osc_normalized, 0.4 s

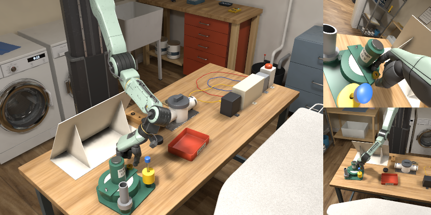R 606 -134 923, 1 0 -100, -60 -80 -1, 8, tips 3 37 149, 37 74 151, 8 54 84, -14 50 74. Base. Camera 1539 -531 1819, -73 43 -53, 51 86 -1

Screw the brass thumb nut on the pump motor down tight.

[0.000, 0.000, 0.000, 0.000, 0.000, 0.000, 0.99, 0.061, 0.049, -0.001, -0.038, -0.055, -0.012, 0.000, 0.000, 0.000, 0.000, 0.000, 0.000, 0.000, 0.000, 0.000]
